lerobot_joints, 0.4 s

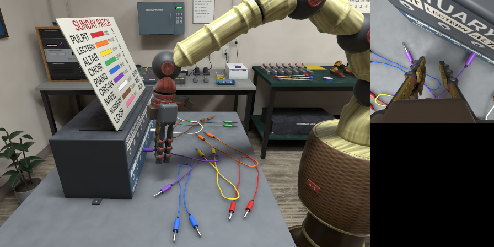R joints 8 35 19 65 3 54 -19, 779 -89 86, 12 2 -99, 17 -98 0, 32. Torso joints 182. Base. Camera 894 553 494, -27 -87 -42, -95 30 -1
{"j1.pos": 7.7, "j2.pos": 35.1, "j3.pos": 19.3, "j4.pos": 65.0, "j5.pos": 3.0, "j6.pos": 53.5, "j7.pos": -19.3, "grip.pos": 24, "t1.pos": 182.1, "forward.pos": 0.0, "left.pos": 0.0, "turn_left.pos": 0.0}

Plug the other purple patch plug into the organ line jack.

{"j1.pos": 2.7, "j2.pos": 35.7, "j3.pos": 19.4, "j4.pos": 65.0, "j5.pos": 3.6, "j6.pos": 55.6, "j7.pos": -33.9, "grip.pos": 24, "t1.pos": 182.1, "forward.pos": 0.1, "left.pos": -0.1, "turn_left.pos": 0.0}
